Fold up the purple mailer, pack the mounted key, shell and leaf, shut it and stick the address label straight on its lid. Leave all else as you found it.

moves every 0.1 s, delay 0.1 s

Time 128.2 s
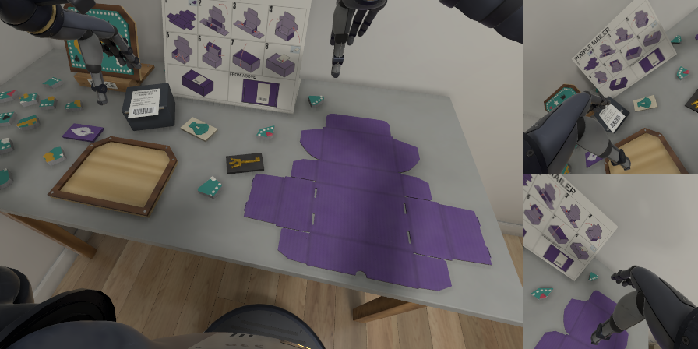C555 R535564366500600500519500598096t515488623i521606624m504606625r487607622l472604602e595535296 L430570354500600500481500402096t515512623i521394624m504394625r487393622l472396602e375568288

hold
R500497500 L500497500
R500491500e500492500 L500492500e500492500
R500484500e500484500 L500484500e500483499
R500478499e500478500 L500477499e500478500
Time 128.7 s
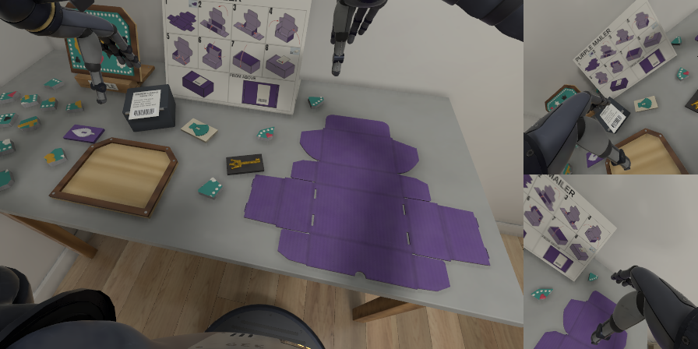C555 R535563366500600500519500598096t515488623i521606624m504606625r487607622l472604602e594536296 L430570354500600500481500402096t515512623i521394624m504394625r487393622l472396602e375570289

R500474499e499476500 L501473499e502478503
R500474500e499476500 L501475500e501478502
R500478500e500478500 L500478500e500478500
R500479500e500479500 L499478500e500479500
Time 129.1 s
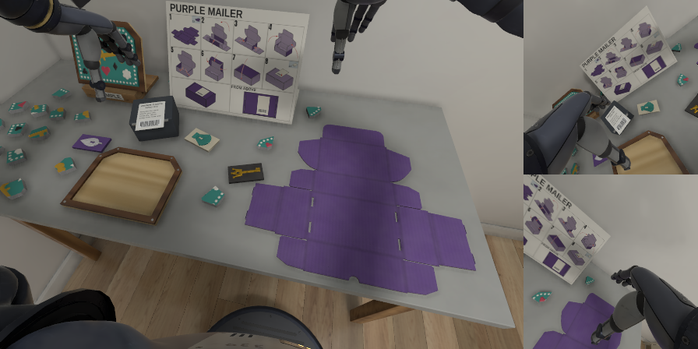C555 R535562366500600500519500598096t515488623i521606624m504606625r487607622l472604602e594536296 L430569354500600500481500402096t515512623i521394624m504394625r487393622l472396602e376569290

R500479500e500479500 L500479500e500479499
R500479500e500479500 L501479500e499478499
R501482499e501481500 L500482499e499479498
R501488499e502485500 L500488499e498483496
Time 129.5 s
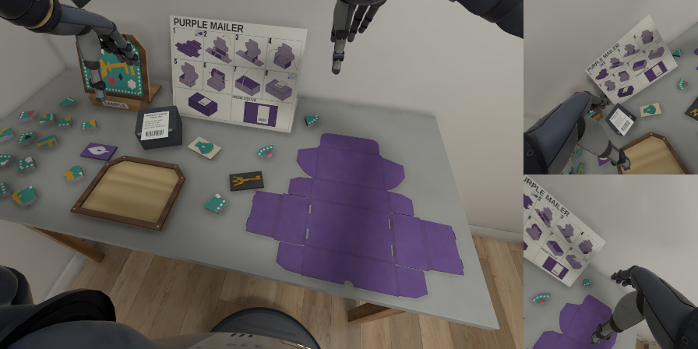C555 R535563366500600500519500598096t515488623i521606624m504606625r487607622l472604602e594536296 L430569354500600500481500402096t515512623i521394624m504394625r487393622l472396602e376569289

R500495500 L500495500
hold
hold
hold
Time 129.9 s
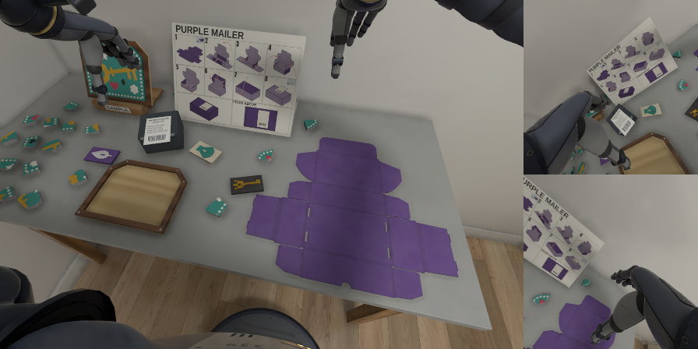C555 R535564366500600500519500598096t515488623i521606624m504606625r487607622l472604602e595536296 L430570354500600500481500402096t515512623i521394624m504394625r487393622l472396602e375569288

hold
hold
Lr500502501
Li501500500m501500500r500525500l501510505
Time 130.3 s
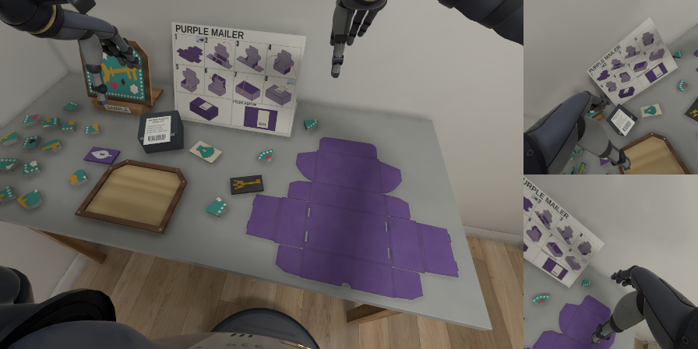C555 R535564366500600500519500598096t515488623i521606624m504606625r487607622l472604602e594536296 L430570354500600500481500402096t515512623i521394624m504394625r488393622l472396602e375569289

Li502500500m502500500r501555484l504540505
Lr502560458l507562484
Li502500500r502539446l506553457
Lr501514461l503526456
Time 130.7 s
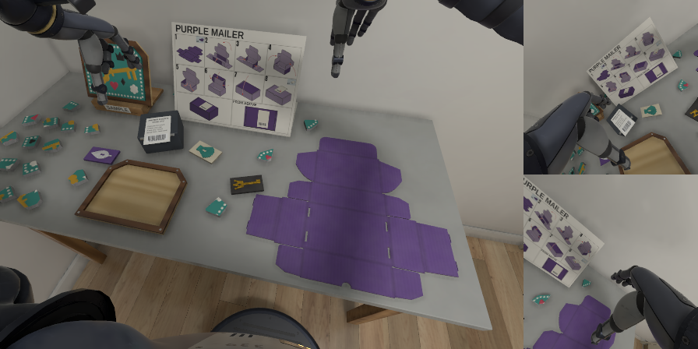C555 R535564366500600500519500598096t515488623i521606624m504606625r487607622l472604602e595536296 L430570354500600500481500402096t515512623i523394624m506394625r489455594l477449599e375569288

Lr501502483l500503472
Lr501500495l500500492
Ll501500498
Ri499500500m500491500r500498500 Ll501500498
Ri497500500m500470494r500475500l501490505
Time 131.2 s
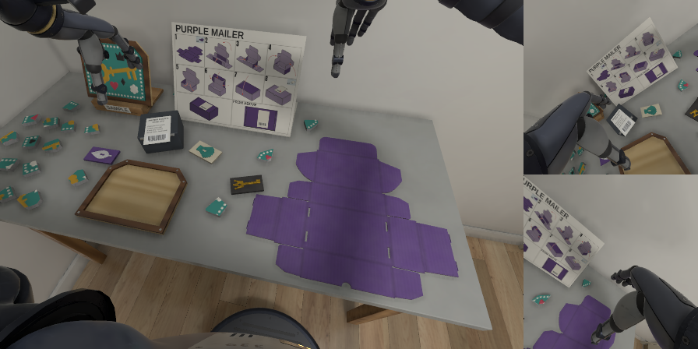C555 R535564366500600500519500598096t515488623i521606624m504606625r487607622l472604602e594536296 L430570354500600500481500402096t515512623i524395624m506394625r490460566l479462562e375569288

Ri495500500m501447474r501445484l504460505
Ri495500500m502449453r502440459l507438484
Rm502469457r503461446l506447457
Rr501487461l503474456
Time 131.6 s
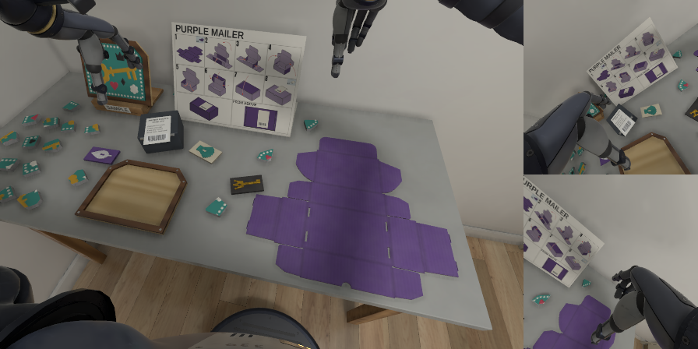C555 R535564366500600500519500598076t515488623i517605624m505554601r488553606l476564607e594536296 L430570354500600500481500402096t515512623i524395624m506394625r491460566l479461560e375569288

Rr501499483l500497472
Rm500500497r500500495l500500492
Rl501500498
Rm500500499r500500499l501500498
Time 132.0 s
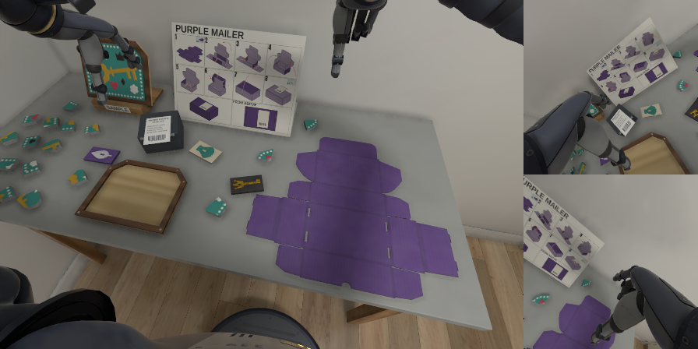C555 R535564366500600500519500598072t515488623i515605624m506544575r490540567l478538562e594536296 L430570354500600500481500402096t515512623i524395624m506394625r491460566l479461560e375569288

R500499499t500503501i500492502 L500499499t500497501i500506501m500503500
R499495493t500511502i500483500l500501498 L499496493t500495501i500508501m500505500
R498491487t500511501i500484497 L498492487i500507501m500505500
R498493489t500512500i500488492 L498493489t500495501i500505500m500505500
Rt500508497i501488483 Lt500494500i500505500m500505500
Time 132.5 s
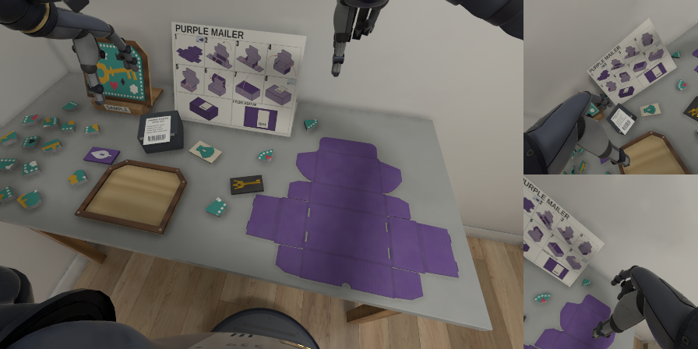C555 R534562363500600500519500598055t515497625i515589624m506544574r490540566l479539560e595534295 L430569351500600500481500402093t515508624i524402625m506398625r491460566l479461560e374567287

Rt500510492i500493490 Lt500494500m500505500
Rt500513483i500497492 Li500504500m500505500
Rt501511488i499500500 Lt500495500i500505500m500505500
Rt500511500i501491495m500500498r500500498l500500499 L500499499t500494500m500505500
